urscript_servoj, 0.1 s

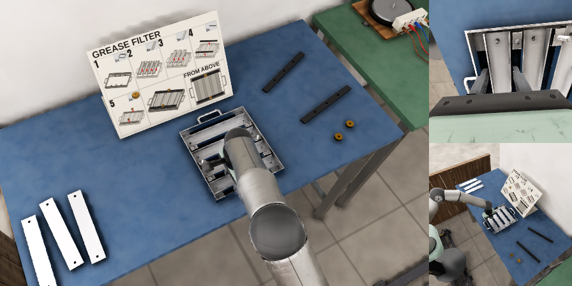R joints -13 46 -27 89 24 52 68, 619 -47 17, 0 0 -100, 100 1 0, 47. Torso joints 504. Base. Camera 198 268 1113, 44 -25 -86, -45 -89 3
servoj([-0.2312, 0.7956, -0.4661, 1.5449, 0.4197, 0.9018, 1.1799])
rq_move(146)
set_torso([0.504])
set_base([0.000, 0.000, 0.0000])

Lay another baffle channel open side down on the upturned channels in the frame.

servoj([-0.2337, 0.7873, -0.4694, 1.5446, 0.4156, 0.9093, 1.1824])
rq_move(130)
